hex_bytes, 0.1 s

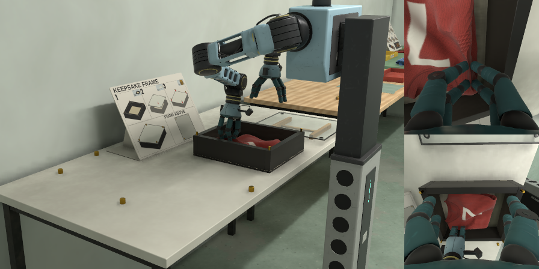R 269 446 1960, -5 100 -7, 82 0 -57, 112, tips 19 -66 131, 19 66 131, -19 66 131, -19 -66 131. L 97 574 1815, -15 96 -23, -58 -27 -77, 0, tips 19 5 132, 19 -11 132, -19 -9 132, -19 7 133. Base. Camera 1446, 0 30 96, 100 0 0

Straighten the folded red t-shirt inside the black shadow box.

8008008008008008000008008008008008008008008008008008008008077EC8287F480980CFFF800800800800800800800800800800800800800800800
